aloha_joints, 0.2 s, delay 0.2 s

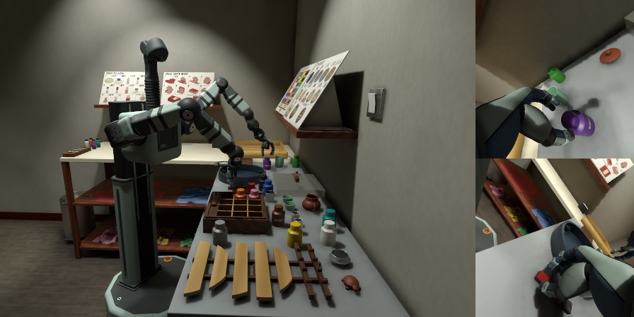R joints 116 -16 34 83 -18 -35 -82, 378 151 830, -2 2 -100, -54 84 2, 23, tips 13 21 104, 20 57 105, 5 57 105, -8 34 55. L joints 159 39 -28 108 22 6 -1, 415 564 898, 1 -1 -100, -59 -81 0, 48, tips 13 -9 105, 20 -70 105, 6 -70 105, -8 -34 55. Torso joints 668. Base. Camera 967 -995 1282, -42 87 -25, 90 44 1
[2.774, 0.677, -0.488, 1.883, 0.388, 0.109, -0.016, 0.60, 0.013, -0.009, 0.105, 0.020, -0.070, 0.105, 0.006, -0.070, 0.105, -0.008, -0.034, 0.055, 2.028, -0.279, 0.586, 1.454, -0.321, -0.608, -1.436, 0.29, 0.013, 0.021, 0.104, 0.020, 0.057, 0.105, 0.005, 0.057, 0.105, -0.008, 0.034, 0.055, 0.668, 0.000, 0.000, 0.000]

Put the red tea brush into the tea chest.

[2.777, 0.676, -0.490, 1.884, 0.387, 0.109, -0.017, 0.60, 0.013, -0.009, 0.105, 0.020, -0.070, 0.105, 0.006, -0.070, 0.105, -0.008, -0.034, 0.056, 1.985, -0.281, 0.595, 1.434, -0.269, -0.602, -1.477, 0.15, 0.013, 0.026, 0.104, 0.020, 0.049, 0.105, 0.005, 0.050, 0.105, -0.009, 0.034, 0.054, 0.667, 0.000, 0.000, 0.000]
